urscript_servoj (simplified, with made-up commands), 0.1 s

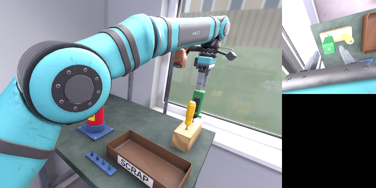R joints -13 34 45 0 100 -101, 943 202 1028, 1 0 -100, -91 -41 -1, 64. Camera 415 -178 1168, 49 81 -32, 87 -49 9
servoj([-0.2248, 0.5916, 0.7849, 0.0000, 1.7532, -1.7683])
rq_move(108)

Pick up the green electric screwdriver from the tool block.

servoj([-0.2227, 0.5684, 0.9183, 0.0040, 1.6514, -1.7792])
